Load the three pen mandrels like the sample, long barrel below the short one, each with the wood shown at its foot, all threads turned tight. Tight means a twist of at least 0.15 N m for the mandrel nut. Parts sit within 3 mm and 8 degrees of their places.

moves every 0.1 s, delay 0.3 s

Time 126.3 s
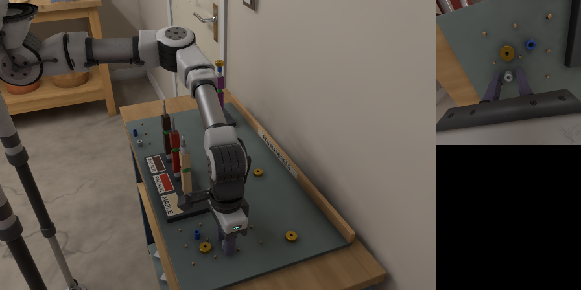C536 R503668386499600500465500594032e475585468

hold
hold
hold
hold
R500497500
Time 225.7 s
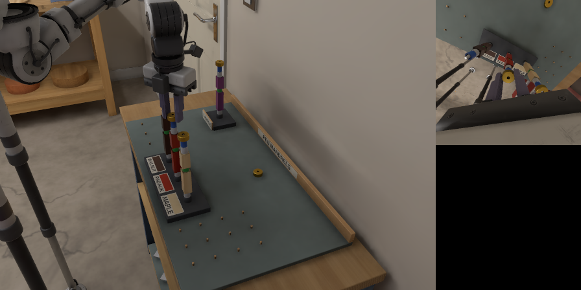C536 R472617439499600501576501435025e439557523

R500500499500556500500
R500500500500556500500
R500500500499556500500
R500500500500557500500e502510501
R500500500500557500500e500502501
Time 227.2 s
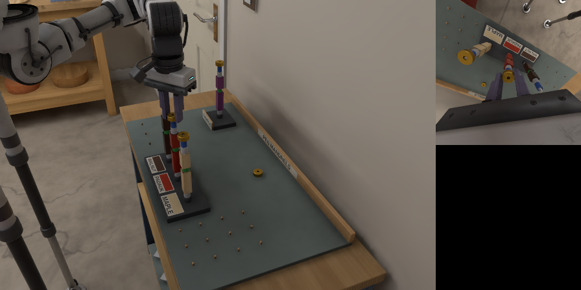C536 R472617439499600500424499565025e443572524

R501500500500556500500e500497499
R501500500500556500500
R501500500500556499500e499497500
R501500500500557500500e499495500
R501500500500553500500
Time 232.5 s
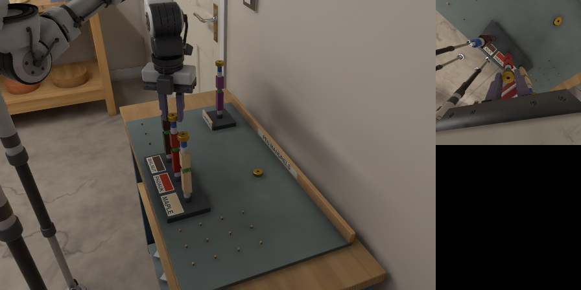C536 R472617439499600500598501482025e438554522

R501500500500523500500
R501500500500544500500
R501500500500555500500e508523503
R501500500500557500500
R501500500500557500500
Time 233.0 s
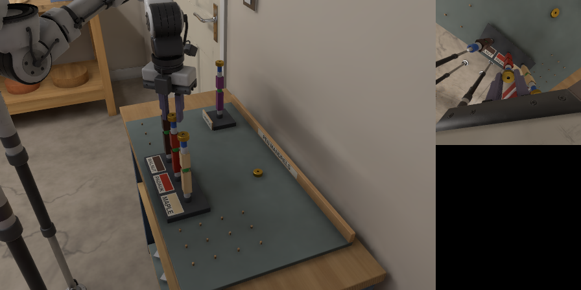C536 R472617439499600500587501452024e439557523

R501500500500556500500
R501500500500556500500e507522500
R501500500500557500500
R501500500500557500500
R501500500500557499500e500503501
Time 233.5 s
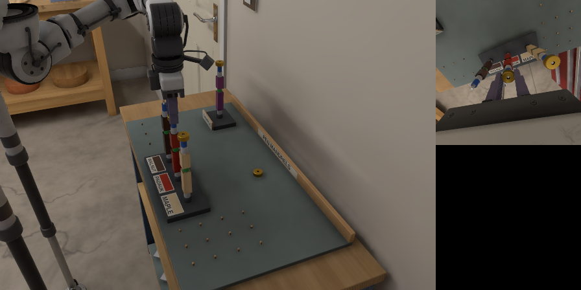C536 R472617439499600500513501401024e442566524

R501500500499557499500
R501500500500557500500e501504500
R501500500500557500500e498495501
R501500500500556500500
R501500500500556500500e501506501
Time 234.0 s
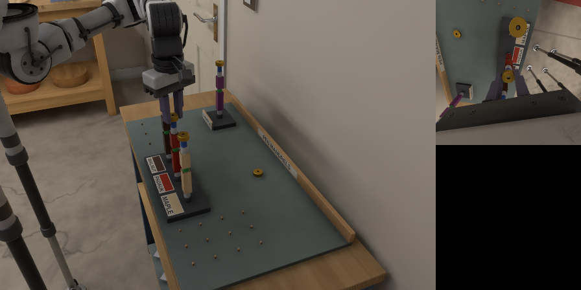C536 R472617439500600500421500439024e443572524

R501500500500557500500e499498501
R501500500500557500500
R501500500500556500500e499498501
R501500500500556500500e499496500
R501500500500556500500
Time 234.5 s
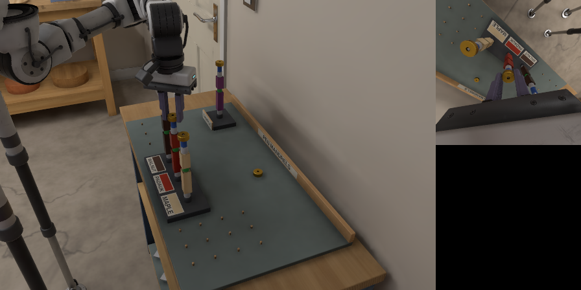C536 R472617439499600500408499539024e444572524

R501500500500556500500e500501501
R501500500500556500500e499496501
R501500500500556499500
R501500500500556499500e499497500
R501500500500557500500e499495500
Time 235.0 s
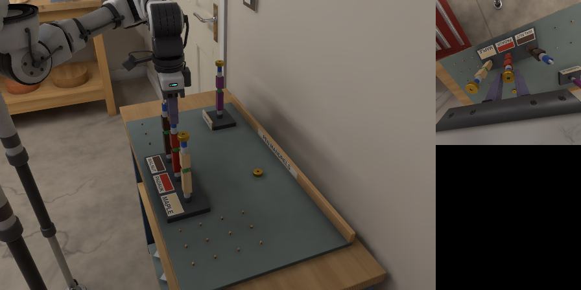C536 R472617439499600500497500600024e444572524

R501500500500553500500
R501500500500533500500
R501500500500512500500
hold
hold
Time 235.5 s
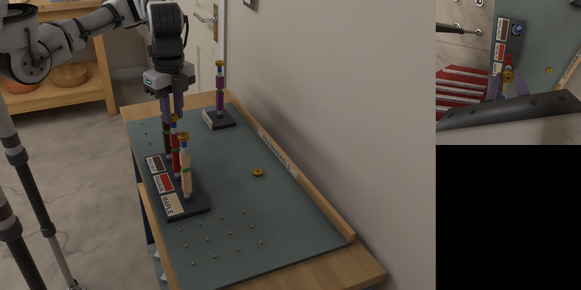C536 R472617439499600500575501566024e444573523

R501500500500499500510
R501500500500499500507
hold
hold
R499500500500496500500
R499500500500477500500
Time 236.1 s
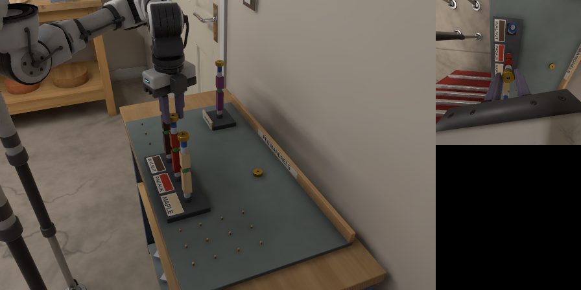C536 R473617439499600500578501563031e444574523

R500500500500456500500
R500500500500446500500
R500500500500444500500
R500500500500444500500
R500500500500444500500
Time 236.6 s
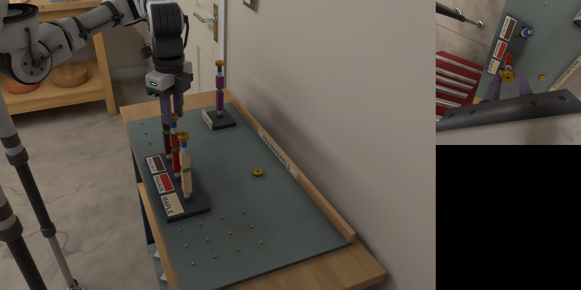C536 R472617439499600500535500594031e443569524

R500499500499444500500
R500499500500443500500
R500500500500443500500
R500500500500444500500e495487499
R500500500500444500500e498495500
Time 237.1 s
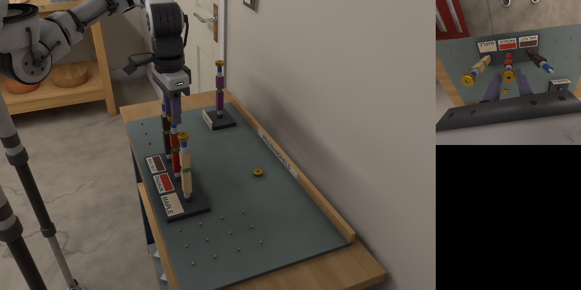C536 R472617439499600500436499577031e439558523

R500500500500444500500e500502501
R500500500500444500500e500501501
R500500500500444500500e498497501
R500500500500444500500e500500500
R500500500500444500500e500500500
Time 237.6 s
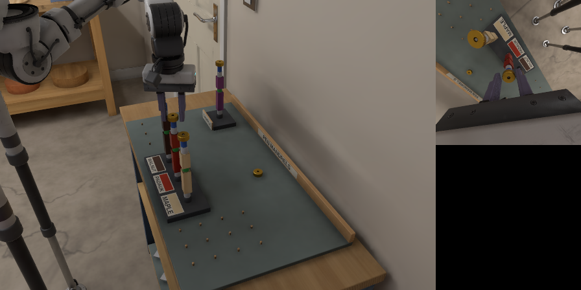C536 R472617439499600500400499494031e438555523

R500500500500444500500e501503501
R500500500500443500500e500500500
R500500500500443500500e501503500
R500500500500444500500e499496499
R500500500500444500500e501501500
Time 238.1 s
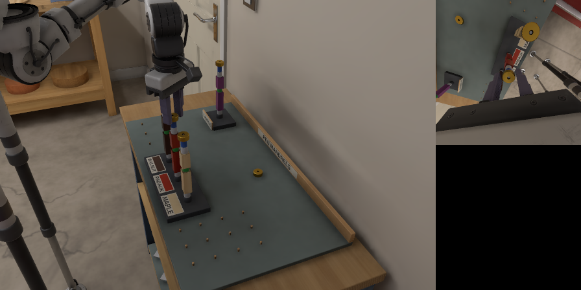C536 R472617439499600500464500407031e438555523

R500499500500444500500e499498500
R500500500500444500500e501504500
R500500500500444500500e500499499
R500500500500444500500
R500500500500447500500e499496499
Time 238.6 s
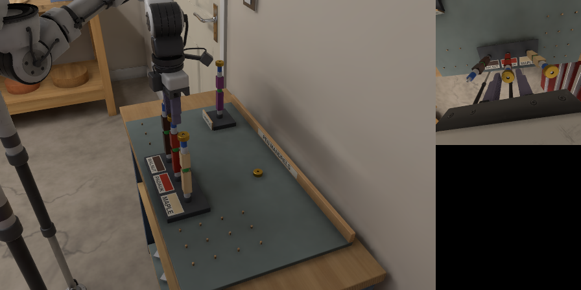C536 R473617439499600500554501416031e438555523

R500500500500467500500e503508501
R500500500500488500500
hold
hold
R500500500500500500468
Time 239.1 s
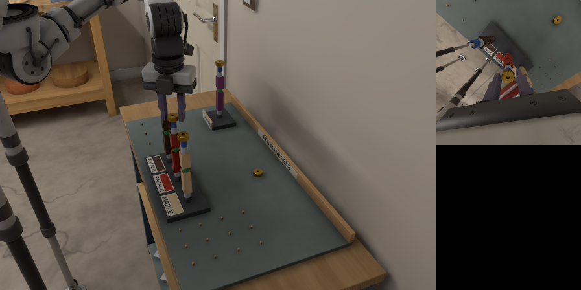C536 R473617439499600500598501482031e438555522

hold
hold
hold
hold
hold
R501500500500504500500
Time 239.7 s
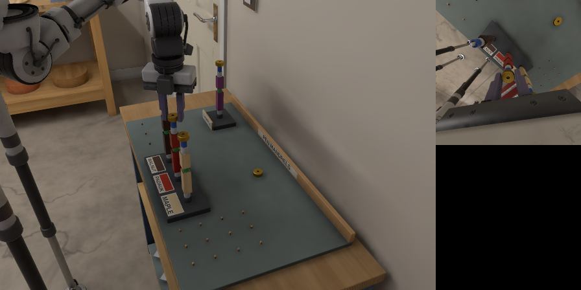C536 R472617439499600500598501482025e438555522

R501500500500523500500
R501500500500544500500
R501500500500555500500e508524503
R501500500500557500500
R501500500500556500500
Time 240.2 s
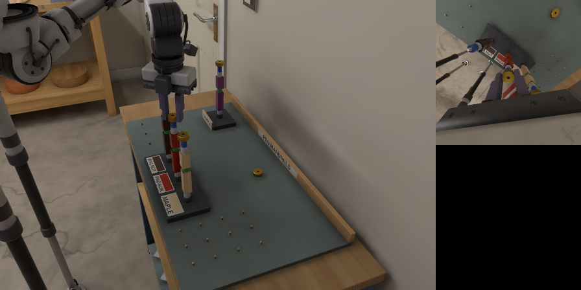C536 R472617439499600500587501451025e439558523

R501500500500556500500
R501500500500557500500e507521499
R500500500500557500500
R500500500500556500500e502508500
R501500500500556500500e499498501
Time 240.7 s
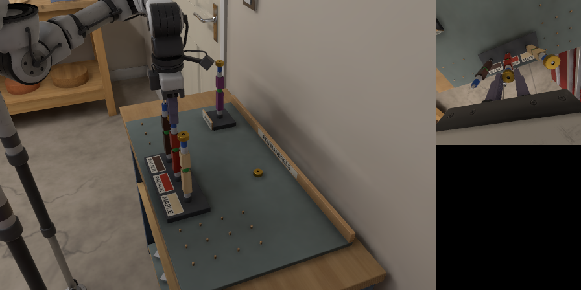C536 R472617439499600500502500400025e443569524

R501500500500557500500
R501500500500557500500e499498501
R501500500500556500500
R500500500500556500500e502508500
R501500500500556500500e499498501
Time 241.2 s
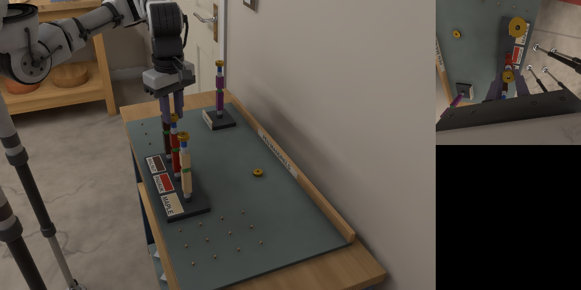C536 R472617439499600500420500440025e444572523

R501500500500556500500e498496502
R501500500500556500500e500502501
R501500500500557500500e499496500
R501500500500557500500
R501500500500556500500e501506501
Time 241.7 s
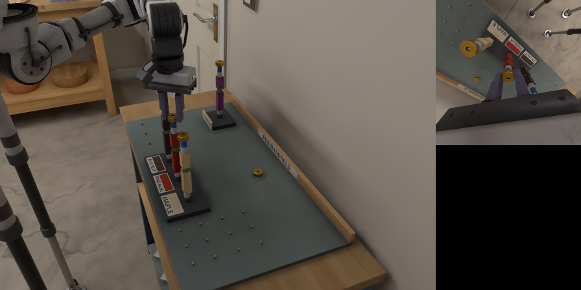C536 R472617439499600500408499538025e443572524

R501500500500556500500e499498501
R501500500500556500500
R500500500500557500500e499498501
R499500500500557500500e498495501
R499500500500557500500
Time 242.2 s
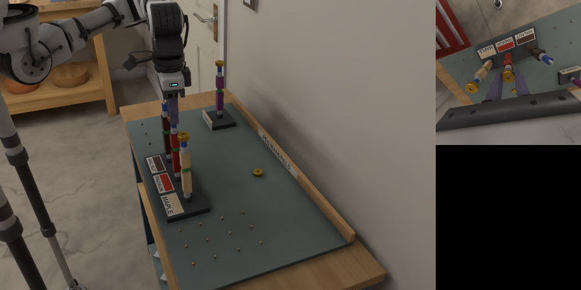C536 R473617439499600500486500599025e444572524

R500500500500554500500
R501501500500534500500
R500501500500513500500
hold
hold
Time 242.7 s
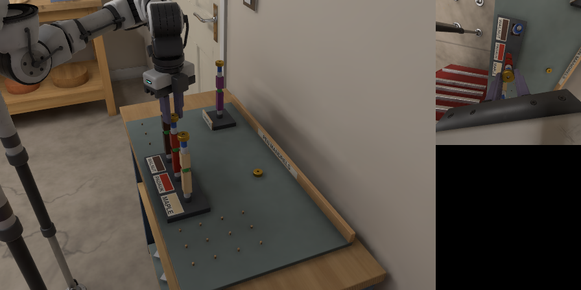C536 R472617439499600500575501566025e444574523

R500501501500500500517
hold
hold
hold
hold
hold
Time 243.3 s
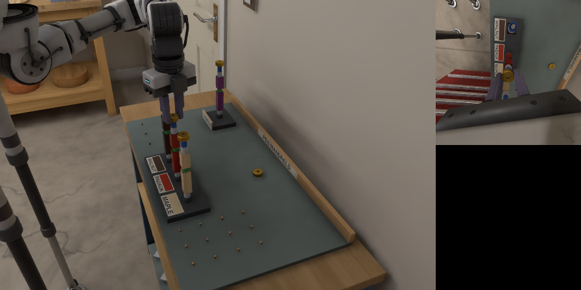C536 R472618439499600500578501563038e444575523

R500498499
R502489500
R506481501
R517483503500496500500
R530492505500492500500
R539507507500489500500
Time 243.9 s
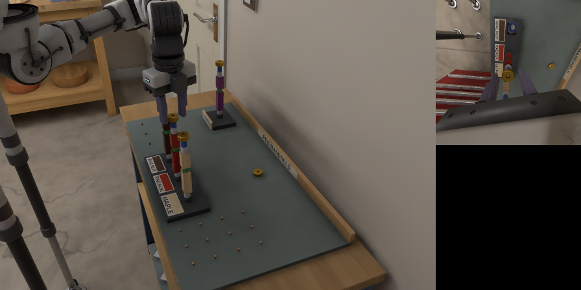C536 R473614439499600500578501563041e445573523

R542521508500487500500
R541530507500485500500
R539534507500485499500
R537536506500485499500
R536537507500484499500
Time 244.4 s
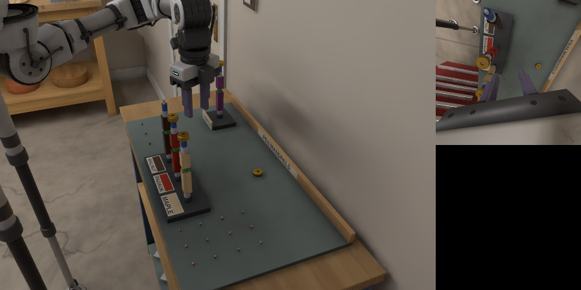C536 R489615442498600500567501574041e448573520

R535539506500483500500
R534540506500484500500
R532541505500485499500
R530541506501485499500
R527540505500487499500
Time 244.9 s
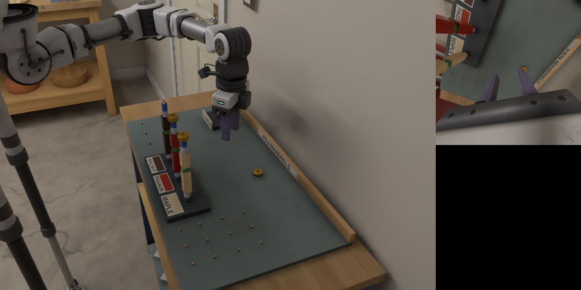C536 R509634445498600500543501590041e453582515

R524537503500490499500
R517532502500493499500
R510525502500496500500
R505514501
hold
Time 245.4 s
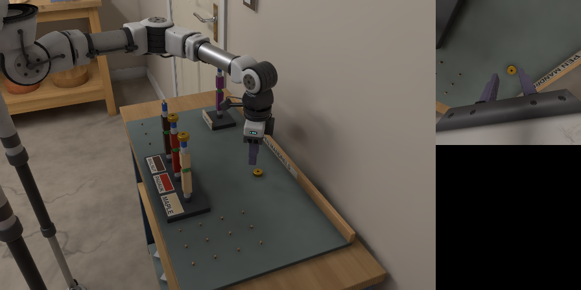C536 R524655447499600500520500598041e458591509

hold
hold
R500507500500500499500
R500514500
R499515500
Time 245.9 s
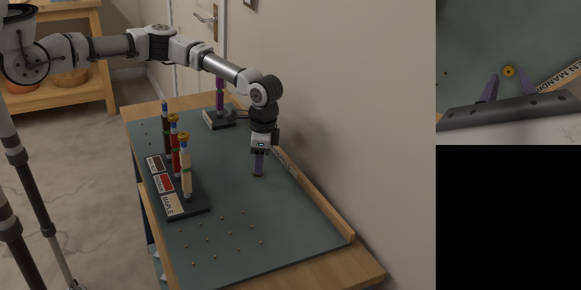C536 R527662448498600500516500599041e459595507

R500510500
R500505500
hold
hold
R500500500500500500460
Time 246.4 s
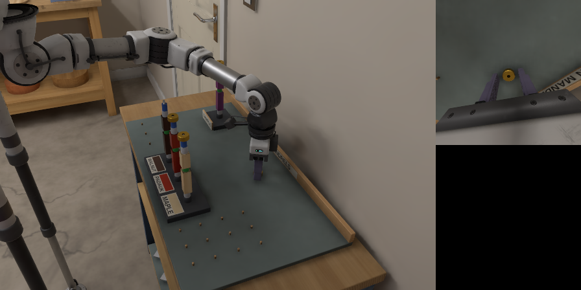C536 R527668448499600500516500599041e459597506

R500500500500500500460
R500500500500500500460
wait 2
R500500500500500500472
R500499500
R500493500
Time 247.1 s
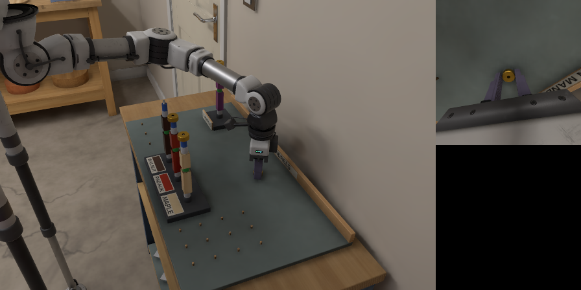C536 R527668448499600500516500599025e459597506

R499485500
R493476501500498500500
R486469503500495500500e494487511
R480466504500489500500e490487515
R476466504500484501500e488488516
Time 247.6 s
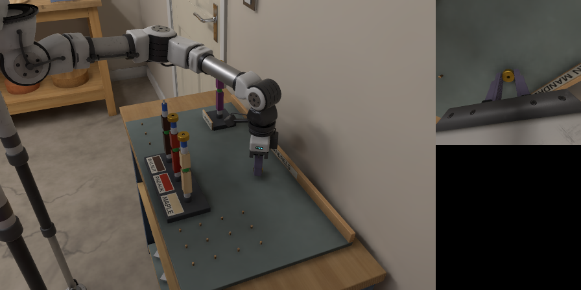C536 R525662448499600500515500599025e458594508

R475467504500482501500e488487515
R475470504500482500500e487487515
R475473504500481500500e488485514
R476475504500481501500e489488512
R477475504500482501500
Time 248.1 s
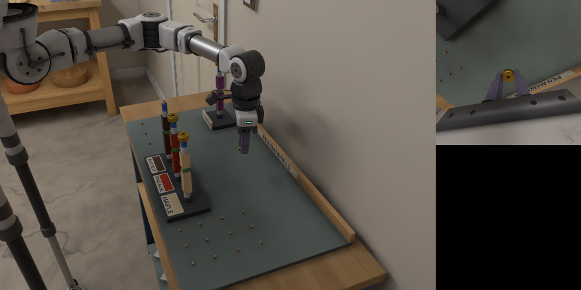C536 R513644450500600500488500599025e452587517

R477475504500482500500
R476477503500482500500
R476478504500482501500
R475479504500481501500
R474479504500481500500
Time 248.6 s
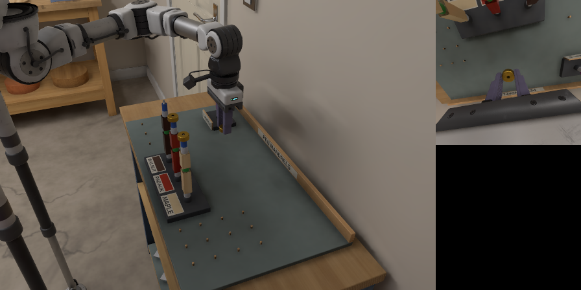C536 R501631452500600500455500589025e445581523

R473479504500482500500
R473479505499482501500
R471480505499481501500
R468481505500481501500
R465483505500483500500
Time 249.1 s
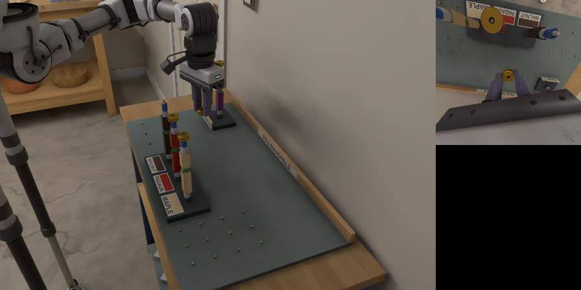C536 R486619455499600500427499568025e437574529

R464485505500484500500
R468491505500488501500
R474497505500493501500
R485500503
R495500501500499500500
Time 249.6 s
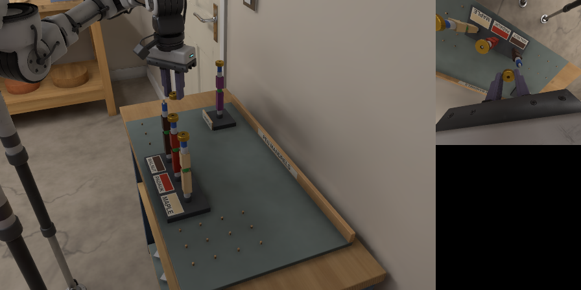C536 R470611458500600500411500545025e427569534

hold
hold
R501500500500477500500
R501500500500454500500
R500499500500445500500
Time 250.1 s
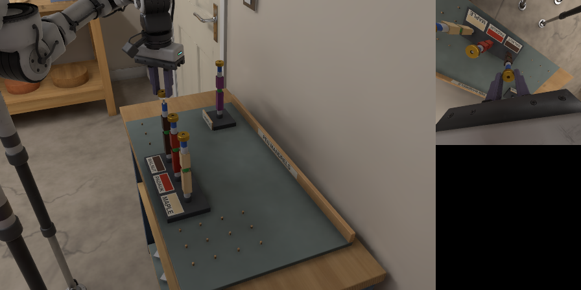C536 R465611459499600500409499541025e422568537

R500500500499445500500
R500500500499445500500
R500500500500444500500e492482496
R500499499500444500500e496490497
R500500499500445500500e500501500
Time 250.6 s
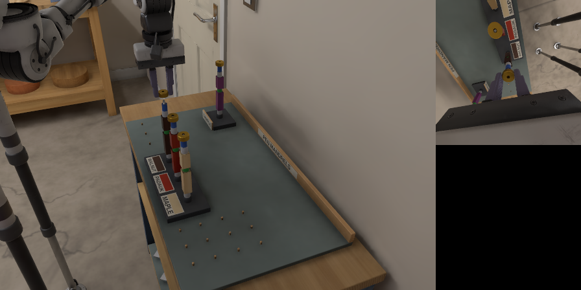C536 R465611459499600500413499450025e417556535

R500500500500445500500e500500500
R500500500500444500500e501502501
R500499500500444500500e502504501
R500500500500444500500e500500500
R500500500500444500500e499498499
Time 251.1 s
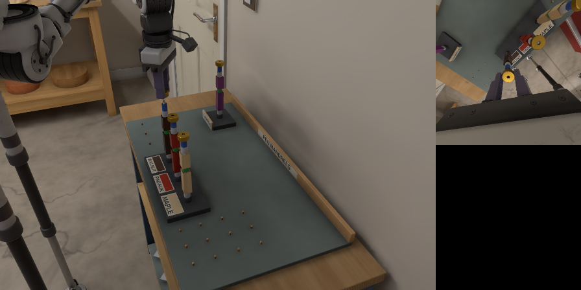C536 R465611459499600499488499401025e416554535

R500501500500447500500e499497499
R501504500500461500500
R501508500501476500500
R501509500500489500500
R500507500
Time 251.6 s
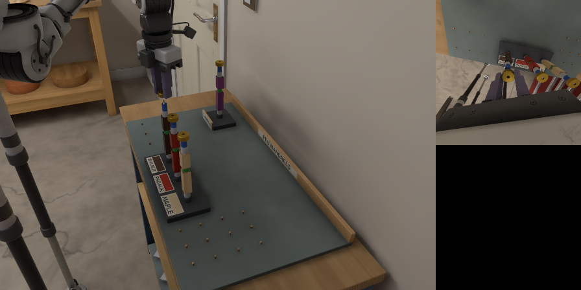C536 R465612459499600499577500436025e416553535

R500506501
R500506500500504500500
R501506500500523500500e506515503
R501502499500543500500e508522505
R501502499500553499500
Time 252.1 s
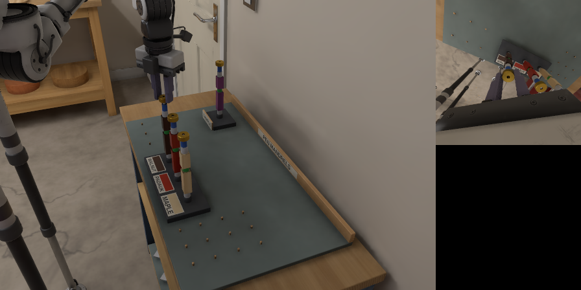C536 R465615459499600500585500448025e416552534

R502502499500555500500e506517504
R502502499500556500500
R501502499500556500500
R501502499499556500500
R501502499499556500500
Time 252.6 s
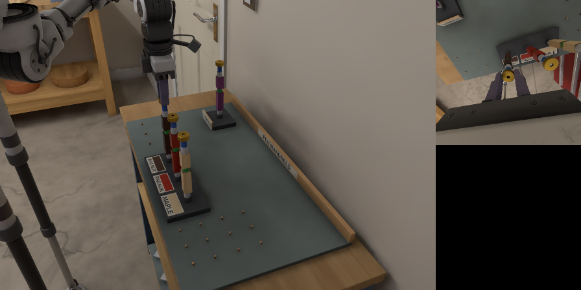C536 R465616459499600500510500400025e419562536

R501502499499556500500
R501502499500556500500e502506501
R501502499500556500500
R501502499499556500500e499497499
R501502499499556500500
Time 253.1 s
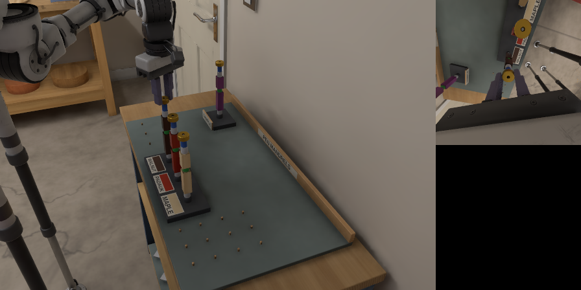C536 R465616459499600500427499432025e422571537

R501502499500556500500e499498501
R501502499500556500500e500498500
R501502499500556500500
R501502499500556500500e501502500
R501502499499556500500e500500499
